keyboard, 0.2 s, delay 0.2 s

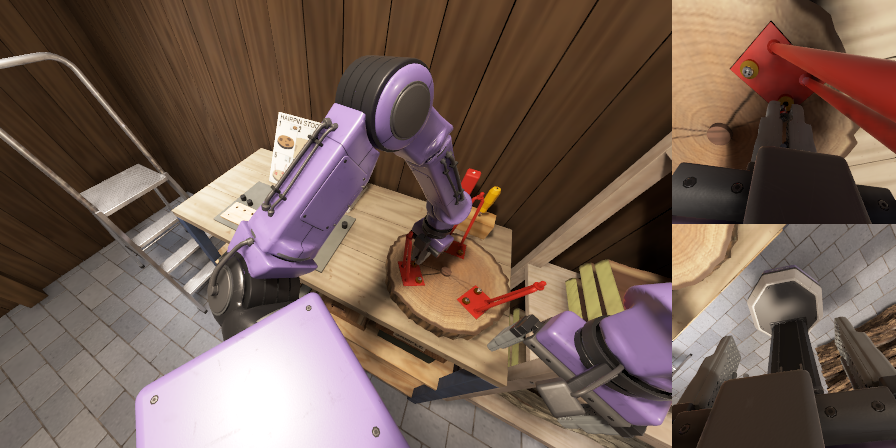R 283 388 47, 0 100 0, 53 0 -85, 94. L 246 569 363, -6 100 -4, -59 0 81, 9. Base. Head 58 49. Camera 665, 0 75 66, 100 0 0

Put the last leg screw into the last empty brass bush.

L> f4 s1 x4
